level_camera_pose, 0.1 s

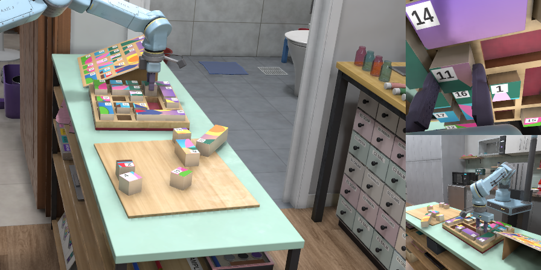R -96 701 2041, 0 100 0, 21 0 -98, 38. Base. Camera 763, 4 39 92, 100 -10 0
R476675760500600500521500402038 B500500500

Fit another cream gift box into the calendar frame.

R476677760500600501521500402033
